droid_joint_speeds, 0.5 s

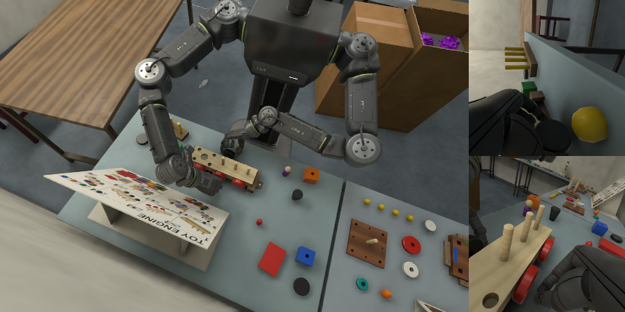R joints 77 34 -91 72 124 -69 -52, 512 -99 34, -34 3 -94, 7 100 0, 0, tips 13 33 105, 14 43 105, 5 36 62, -8 34 55, -18 33 50. L joints 72 21 -106 126 10 -59 18, 390 -89 30, 69 -5 -72, 7 100 0, 26, tips 13 -13 104, 13 -66 105, 5 -37 53, -8 -36 47, -18 -35 43. Torso joints 657. Base. Camera 788 8 801, -45 -9 -89, -30 95 6

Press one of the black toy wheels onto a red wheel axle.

[0.00, 0.05, 0.00, 0.12, -0.02, 0.04, 0.06, 1.00, -0.001, 0.001, -0.001, 0.000, -0.001, 0.000, 0.000, 0.001, -0.008, 0.000, -0.001, -0.005, -0.001, 0.000, -0.007, -0.04, -0.04, 0.03, -0.01, -0.06, -0.17, 0.06, 0.87, -0.002, 0.009, 0.002, -0.001, -0.007, 0.002, 0.000, 0.000, 0.000, 0.000, 0.000, 0.000, 0.000, 0.000, 0.000, 0.000, 0.000, 0.000, 0.000]
